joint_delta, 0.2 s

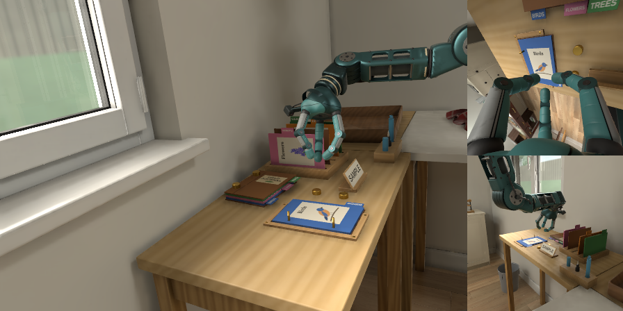R joints -14 11 81 59 -61 133, 445 255 115, -11 49 -86, -59 -73 -34, 23, tips 0 -19 151, 19 11 151, -16 9 151. Torso joints 811. Base. Camera 104 997 374, 60 -75 -28, -80 -59 -12

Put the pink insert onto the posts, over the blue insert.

R528534540434400424498t500501502i499499502m501499501
